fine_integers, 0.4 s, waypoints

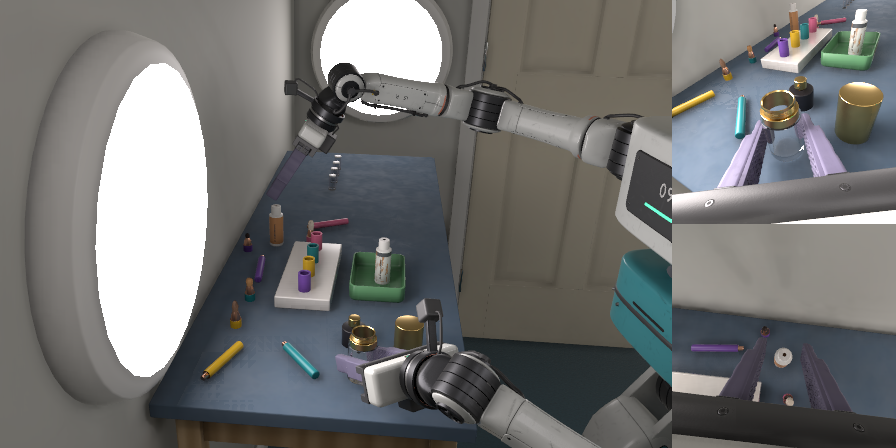R 667 -483 129, 51 -12 -85, -23 -97 0, 46. L 563 -26 26, 32 -85 -42, -93 -36 0, 43. Base. Camera 703 761 590, -12 -91 -40, -99 12 2
66706,-48328,12856,29451,-3424,8378,4571,56318,-2619,2570,18387,-12670,11732,4334,0,0,0

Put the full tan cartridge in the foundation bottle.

66843,-48516,12883,29378,-3419,8474,4571,56293,-2624,2613,18382,-12668,11736,3345,-9,-8,-3
